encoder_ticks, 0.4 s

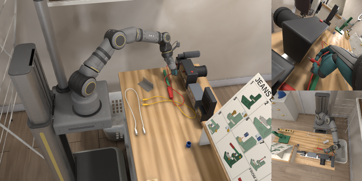R joints -43 54 -22 64 -17 71 129, 566 170 54, 23 8 -97, 0 -100 -8, 1, tips 14 28 91, 17 46 92, 6 38 53. Torso joints 542. Base. Camera 162 -900 1030, 12 70 -70, 99 -17 0
1564,2662,1793,2778,1858,2854,3518,1,14,28,91,17,46,92,6,38,53,542,0,0,2048

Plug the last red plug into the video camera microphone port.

1574,2674,1794,2752,1860,2863,3510,0,16,39,87,18,35,84,6,39,52,542,0,0,2048
